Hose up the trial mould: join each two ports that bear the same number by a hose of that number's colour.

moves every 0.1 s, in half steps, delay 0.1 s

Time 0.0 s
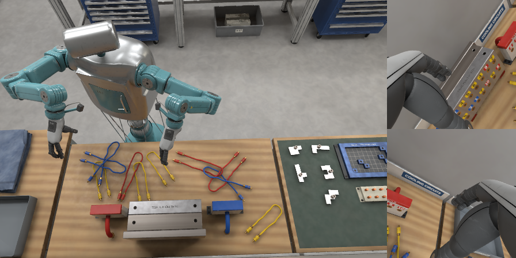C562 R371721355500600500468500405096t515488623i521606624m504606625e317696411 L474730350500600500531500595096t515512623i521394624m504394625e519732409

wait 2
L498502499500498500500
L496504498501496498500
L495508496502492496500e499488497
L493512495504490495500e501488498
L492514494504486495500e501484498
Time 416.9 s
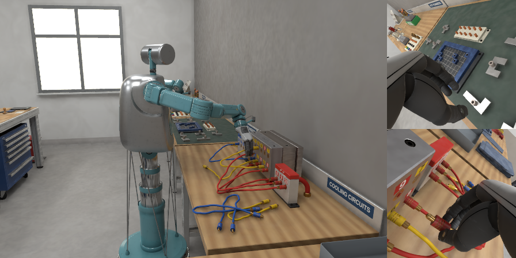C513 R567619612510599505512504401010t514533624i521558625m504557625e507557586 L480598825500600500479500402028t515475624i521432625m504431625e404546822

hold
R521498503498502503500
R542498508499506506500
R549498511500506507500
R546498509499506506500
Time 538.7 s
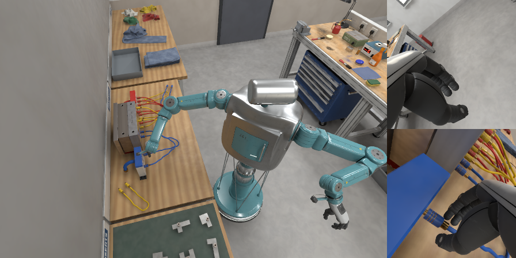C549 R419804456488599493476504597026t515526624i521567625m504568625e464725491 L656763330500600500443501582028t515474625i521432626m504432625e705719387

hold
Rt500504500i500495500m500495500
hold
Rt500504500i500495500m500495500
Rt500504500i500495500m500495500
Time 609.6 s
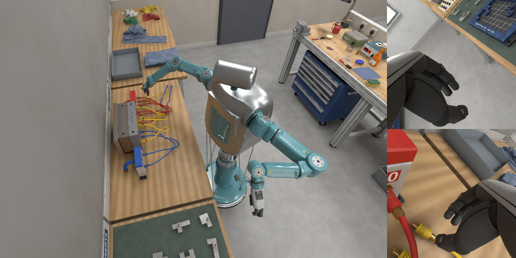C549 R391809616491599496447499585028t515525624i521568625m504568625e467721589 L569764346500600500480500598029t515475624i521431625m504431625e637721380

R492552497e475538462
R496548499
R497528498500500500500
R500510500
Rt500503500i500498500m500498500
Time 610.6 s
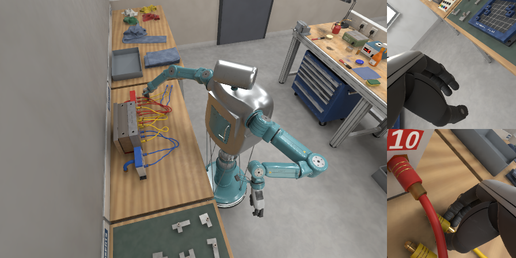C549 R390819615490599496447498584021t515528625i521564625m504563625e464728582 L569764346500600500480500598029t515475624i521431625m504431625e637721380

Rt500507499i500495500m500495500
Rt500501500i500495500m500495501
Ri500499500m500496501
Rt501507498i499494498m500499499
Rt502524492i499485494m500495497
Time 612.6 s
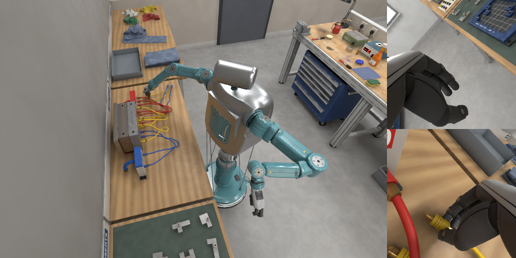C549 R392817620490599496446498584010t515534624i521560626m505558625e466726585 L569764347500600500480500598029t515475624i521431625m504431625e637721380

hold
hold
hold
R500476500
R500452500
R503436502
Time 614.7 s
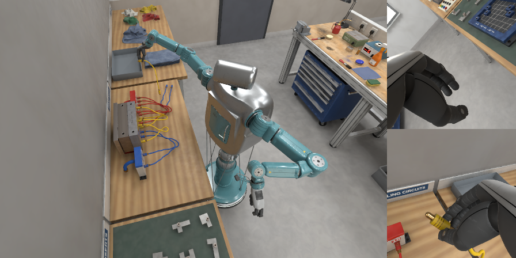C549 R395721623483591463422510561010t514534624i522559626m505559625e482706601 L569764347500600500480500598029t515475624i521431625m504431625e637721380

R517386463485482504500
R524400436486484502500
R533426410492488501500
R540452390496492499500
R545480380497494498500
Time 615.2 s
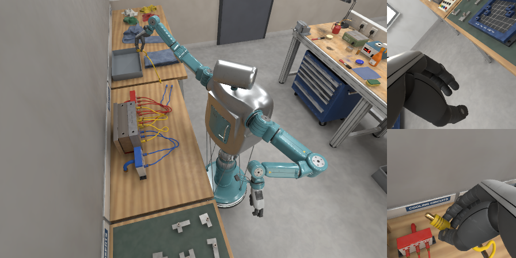C549 R402698604486586451414514549010t514534624i522559626m505559625e478704598 L569764347500600500480500598029t515475624i521431625m504431625e637721380

R544492374497494498500e541522529
R544500371497494498500e526516519
R544500371497494498500e516508509
R544500371498494496500e503502502
R544500371498494496500e489500495
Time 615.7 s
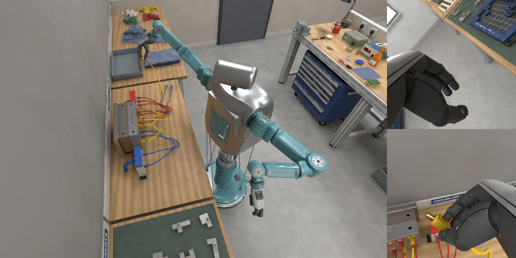C549 R414696572489586449412516545010t514534624i522559626m505559625e485707603 L569764347500600500480500598029t515475624i521431625m504431625e637721380

R545500370498494499500
R544500371498494499500
R544498371497494498500
R544498371497494498500
R542498373498494499500
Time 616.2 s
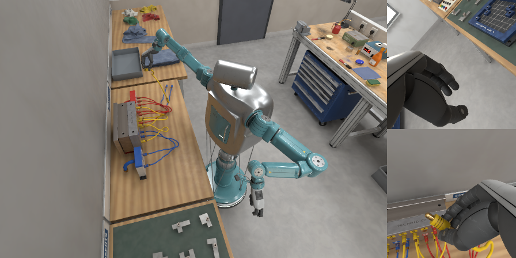C549 R425695538492585448410517540010t514534624i522559626m505559625e476704597 L569764347500600500480500598029t515475624i521431625m504431625e637721380

R544498374498494499500e441472445
R544498374500494497500e440466437
R546496375498494499500e441460425
R544496374498494499500e449452424
R544498374497494498500e465436423
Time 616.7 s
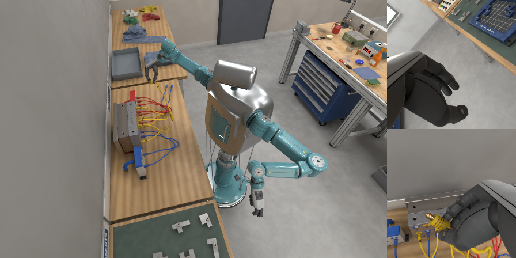C549 R437695505496585447408517535010t514534624i522559626m505559625e461694579 L569764346500600500480500598029t515475624i521431625m504431625e637721380

R546496375497494498500e476428421
R544496377498494499500e482428413
R543496376e486432403
R543496376498496499500e494436399
R544496377498494499500e500446394
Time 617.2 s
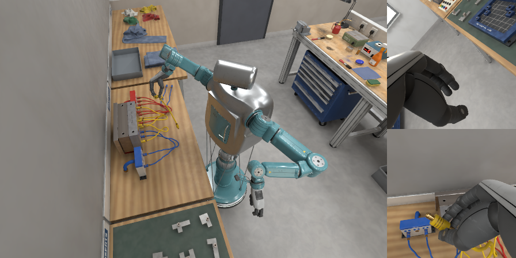C549 R449694471499584446407519531010t514534624i522559626m505559625e456676555 L569764346500600500480500598029t515475624i521431625m504431625e637721380

R544496377498494499500e505456387
R543496376498494499500
R544496374497494498500
R546498375498494499500
R544498377497494500500
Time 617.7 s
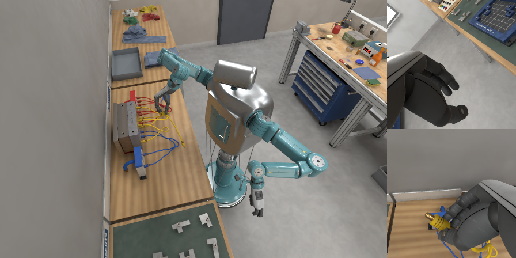C549 R460693438503584445406520526010t514534624i522559626m505559625e459667524 L569764346500600500480500598029t515475624i521431625m504431625e637721380

R542500380497494500500e543490393
R538510389e545496404
R527538425498496499500
R511568464
R495586496
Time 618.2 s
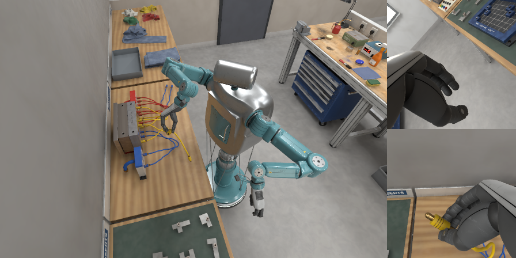C549 R469701415505583445405521523010t514534624i522559626m505559625e466669503 L569764346500600500480500598029t515475624i521431625m504431625e637721380

R489588515500502500500
R485586531502506501500e472530519
R481582543504510501500e472526525
R472574559510518500500e476520527
R462570574513524499500
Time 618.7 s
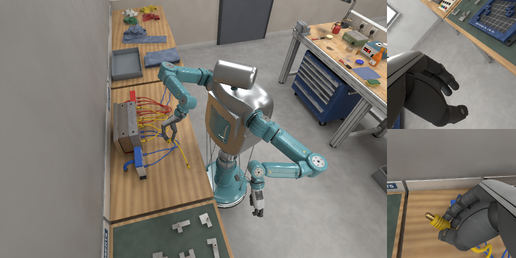C549 R464723424500585447407519531010t514534624i522559626m505559625e459677508 L569764346500600500480500598029t515475624i521431625m504431625e637721381

R458564583514528501500
R455562586516530499500
R455562586517532497500e479520536
R455562586515532496500e481520536
R455560586515530496500e480526538
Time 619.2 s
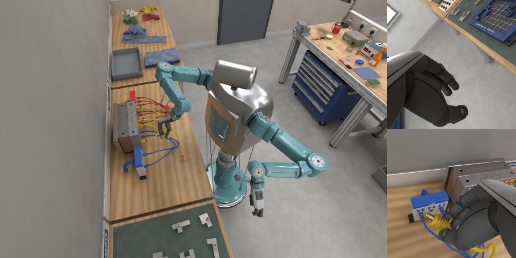C549 R452740447489591460419515557010t514534624i522559626m505559625e453683518 L569764346500600500480500598029t515475624i521431625m504431625e637721381

R455562586516530494500e480530538
R455562586516532494500e483528537
R455562586515532493500e484530543
R455562586515532493500e486530544
R455562586513532492500
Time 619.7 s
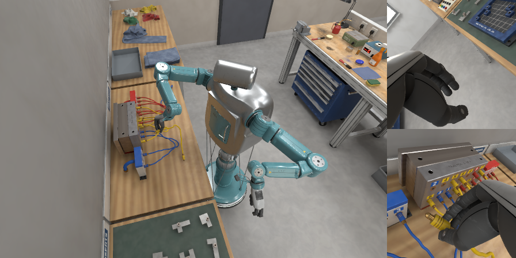C549 R440757470485596476439510579010t514534624i522559626m505559625e448691529 L569764346500600500480500598029t515475624i521431625m504431625e637721381

R454562585513532492500
R454560585511532491500
R454560580511530491500
R456558572510528493500
R460554555507526493500e497528518
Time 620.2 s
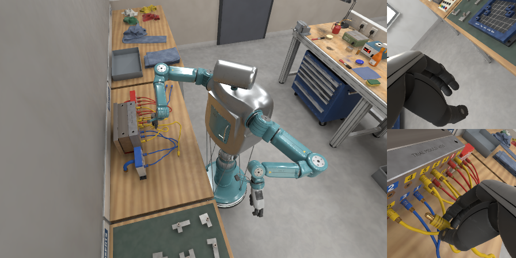C549 R428773492488599490464505593010t514534624i522559626m505559625e446701540 L569764347500600500480500598029t515475624i521431625m504431625e637721381

R463550538505524494500e498522506
R466546520502520497500
R471540509501516498500
R483526503501510498500
hold
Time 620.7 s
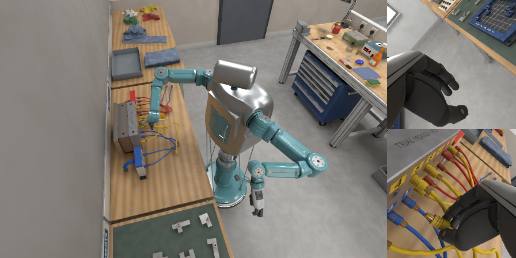C549 R420785498490599494481504598010t514534624i522559626m505559625e445707539 L569764347500600500480500598029t515475624i521431625m504431625e637721381

hold
hold
hold
R479500495500502500500
R459498488501504498500
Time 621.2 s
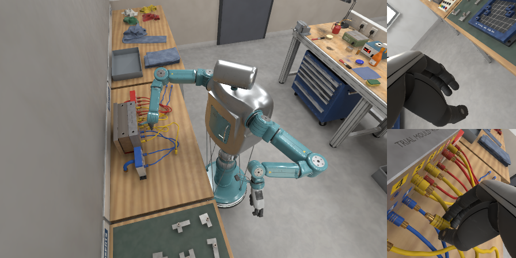C549 R419784498490599494481504598010t514534624i522559626m505559625e445707538 L569764347500600500480500598029t515475624i521431625m504431625e637721380

R452498485501506496500
R455498487501506496500
R464498491
R475500494
R480500493
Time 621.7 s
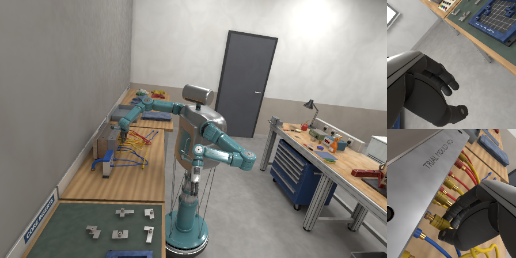C521 R381709666492600496495503600010t514534624i522559626m505559625e421634699 L526689502500600500490500599029t515475624i521431625m504431625e597646530

R481500496500502500500
R482498494499504502500
R481496493499504502500
R482498494
hold
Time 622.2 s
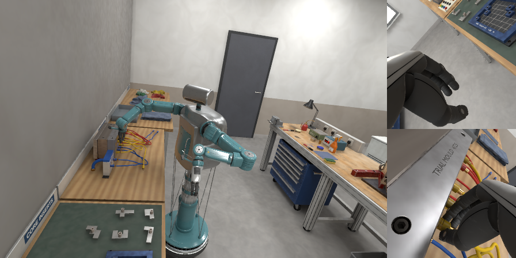C521 R378709665493600497497503600010t512534624i521560626m504559625e421635696 L527689503500600500490500599029t515475624i521431625m504431625e597646530

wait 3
Rt507535483i498474488m500487494
Rt505520492i499487494m500495497
Rt503500499i500501498m500504499
Rt503493501i500507500m500507500
Rt504491501i500506500m500507500
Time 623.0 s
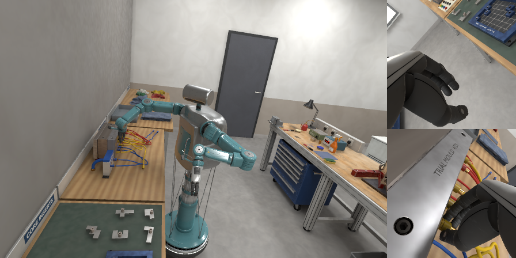C521 R377709665492600496497504600013t512534623i521562625m504562625e421635695 L527689503500600500490500599029t515475624i521431625m504431625e597646530

Rt503491501i500506500m500506500
Rt501497500i500502500m500502500
hold
R505502503501498503500t499501500i500499500m500499500
R516504505500492507500t499501500m500499500e501486519
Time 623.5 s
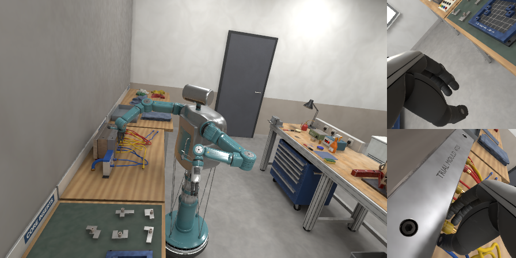C521 R377709665491600496497504600026t516526624i521568625m504568625e421635696 L526689502500600500490500599029t515475624i521431625m504431625e597646530

R525504508499486509500m500499500
R527504509498484511500
R522506506498488508500
R512504503
hold
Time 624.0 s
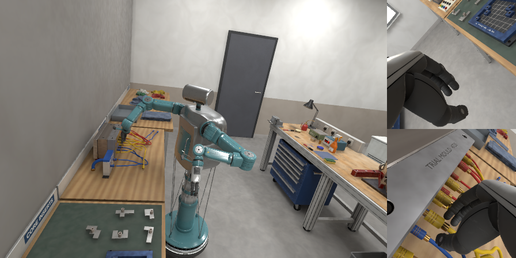C521 R382710666484599494486504599025t515527624i521567625m504566625e422633702 L526689502500600500490500599029t515475624i521431625m504431625e597646530

R502500501
Rt500504500i500496500m500496500
R500500500500500500500
Rt500504500i500496500m500496500
R500500500t500504500i500495500m500496500
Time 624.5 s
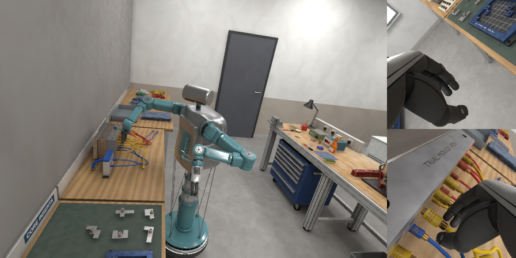C521 R382710666484599494486504599017t515530624i521563625m504562625e422633702 L526689503500600500490500599029t515475624i521431625m504431625e597646530

Rm500496500
Rt500504500i500495500m500496500
Rt500504500i500495500m500496500
Rt500504500i500495500m500496500
Rt500499500i500500499m500496500
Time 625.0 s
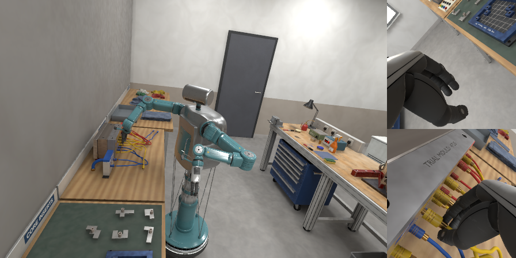C521 R382710666484599494486504599008t515534625i521558626m504557625e422633703 L526689502500600500490500599029t515475624i521431625m504431625e597646530

Ri500501499m500495500
Rm500495500
Rm500494500
Ri500501500m500494499
Rt501509498i499497499m500496498
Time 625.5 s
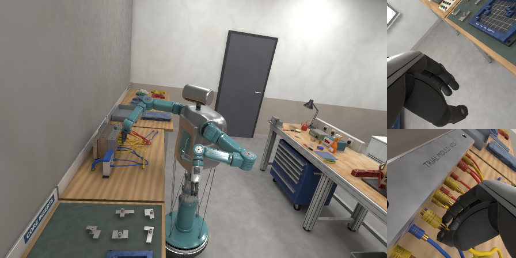C521 R382710666484599494486504599010t515531625i521559625m504553627e422633703 L526689503500600500490500599029t515475624i521431625m504431625e597646530

Rt503527490i499486494m501491494
Rt505541480i498476489m501486491
Rt506544475i499475487m501483490
hold
hold
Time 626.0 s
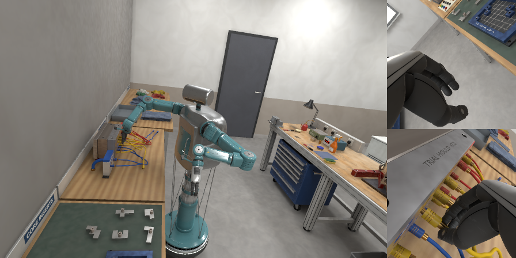C521 R382710666484599494485504599004t515535624i521556624m505554626e422633703 L526689502500600500490500599029t515475624i521431625m504431625e597646530

Ri499475487m500482490
Rm501481490
R497500501501500494500t506543475
R496496500502500485500i499474486
R491494499503502483500t507544475m502481489
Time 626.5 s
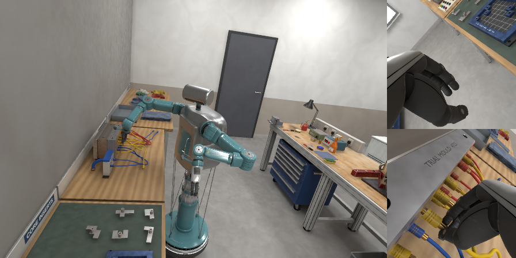C521 R382710666489599495485504599004t514535624i520555624m503554627e421633702 L526689502500600500490500599029t515475624i521431625m504431625e597646530

R487492499m502480489
R480494498500500500500
R476494498498500503500
R470496496497500505500
R466494494
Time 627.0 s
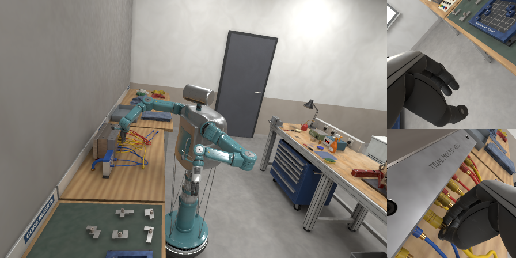C521 R380709666493600495485504599004t515535624i521555624m504553627e421633700 L527689503500600500490500599029t515475624i521431625m504431625e597646530

R471496495499502506500
R473494496
R483496497498500503500
R500500500500500500500
R509502501501502498500
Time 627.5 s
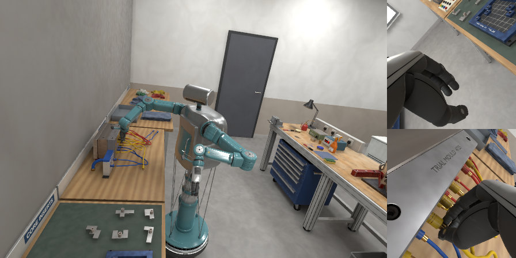C521 R380709666493600495485504599004t515535624i521555624m504554627e421633700 L527689503500600500490500599029t515475624i521431625m504431625e597646530

hold
R504502500500500500500
hold
hold
R501500498t506540478i498477488m501483490
R503496499t503522490i499491495m500495495
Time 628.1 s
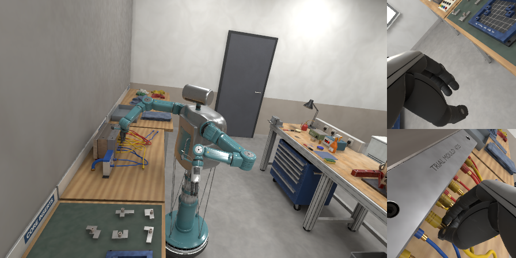C521 R381709666493600495486504599004t515535624i521555624m504554627e421633700 L526689502500600500490500599029t515475624i521431625m504431625e597646530

R512478500t501499499i500507500m500510498
R526458503t501491500i500513501m501514499e501472514
R553448505504496500500t500487501i500514502m501514499e505458526
R574454504506490501500t499489501i500509501m500508500
R577470491504472500500i500502500
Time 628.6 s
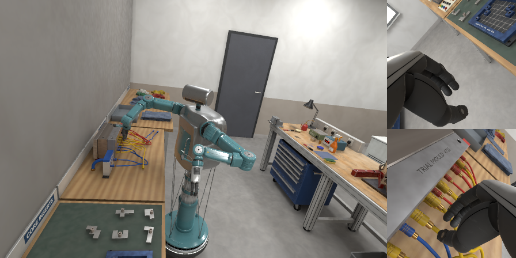C521 R388701667493600497483502599026t515527624i521568625m504568625e422626705 L526689502500600500490500599029t515475624i521431625m504431625e597646530

R569486480502454501500i500499500
R557496473502446501500m500499500
R548502470502444501500t500500501
R543504470500444500500
R543502470500444500500t500501500e501490505
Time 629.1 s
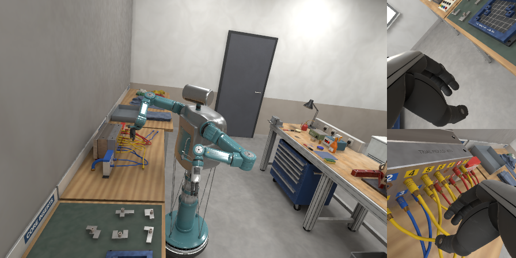C521 R404698661493600496444499583029t515524624i521568625m504568625e423624708 L526689502500600500490500599029t515475624i521431625m504431625e597646530

R542502471500444500500e501488505
R541502469497442501500e503488502
R541504469497442501500
R542504471500444500500
R540502470500444500500
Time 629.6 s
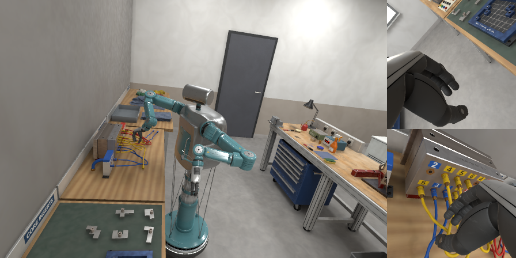C521 R416699652495600492410499543027t515526624i521568625m504568625e424622709 L526689502500600500490500599029t515475624i521431625m504431625e597646530

R540502470498444499500
R539502472497448501500e502494508
R536502475497452501500e503492506
R529502470498456499500e501494505
R520502470498460499500e501498505
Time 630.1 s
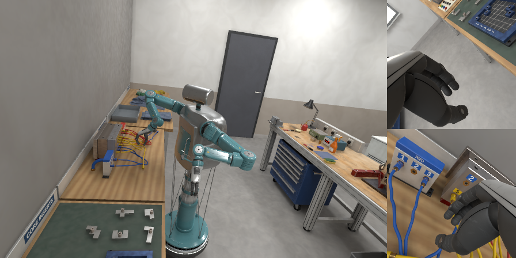C521 R426700645499599490400498497027t515526624i521568625m504568625e424621710 L526689502500600500490500599029t515475624i521431625m504431625e597646530

R516502472500466500500
R512502479500474500500e499508506
R507500488498484499500
hold
hold
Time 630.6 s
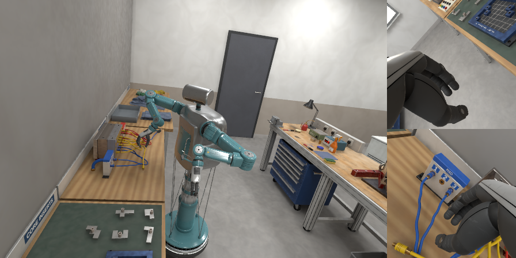C521 R429700639501599489404498473027t515526624i521568625m504568625e424622711 L526689502500600500490500599029t515475624i521431625m504431625e597646530

hold
hold
R502500501
hold
hold
hold
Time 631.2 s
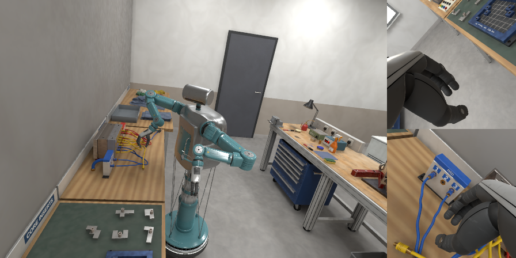C521 R429700640502599489404499473027t515526624i521568625m504568625e424622712 L526689502500600500490500599029t515475624i521431625m504431625e597646530

R503502495514502504500
R507504488530504508500
R510504483538504510500
R511504481541504513500
R512510484542504511500
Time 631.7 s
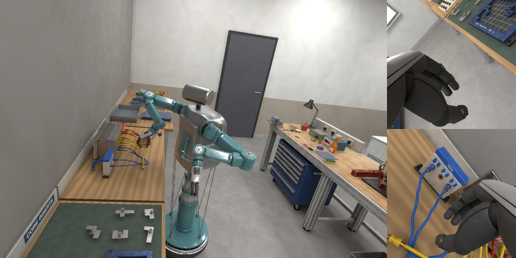C521 R431701638495599514403498476027t515526624i521568625m504568625e423619692 L526689502500600500490500599029t515475624i521431625m504431625e597646530

R512522484541504510500e514508392
R507552488526502506500e514530416
R503580495511500504500e506552446
R500596500e498580476
R500594500500500500500e497592494
